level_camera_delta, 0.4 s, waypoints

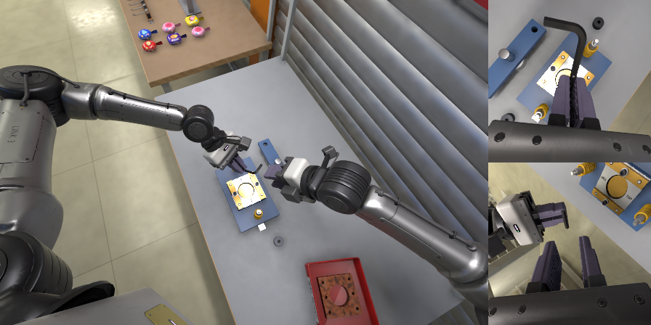R 76 496 184, -59 71 38, 59 71 -39, 25. L -15 578 244, 55 76 -35, -58 4 -81, 6. Base. Head 33 66. Camera 799, 0 91 41, 100 0 0

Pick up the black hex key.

R500500500 L519486481491495496494 B500500500 E500500
